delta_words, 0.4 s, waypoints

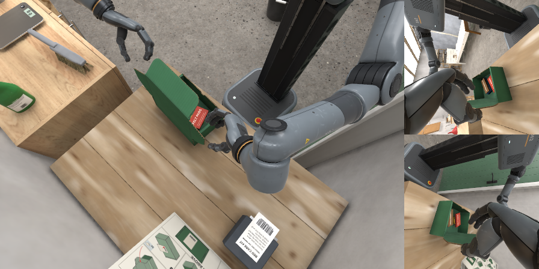R -223 543 468, 7 74 -67, 100 -1 10, 48, tips 17 14 123, 26 79 125, 6 79 125, -15 79 121. L 24 547 195, -64 75 13, -20 0 -98, 48, tips 17 -15 124, 26 -79 125, 6 -79 125, -15 -79 121. Base. Camera 754, -2 94 34, 100 2 0

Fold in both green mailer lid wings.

R right 5 down 27 near 17 tipnear 2 tipleft 3 open 1t500500500i500500500m500499500r500500500 L left 18 down 24 away 6 tipnear 2 tipleft 3 close 1t500500500i500500500m500500500r500500500 B500500500
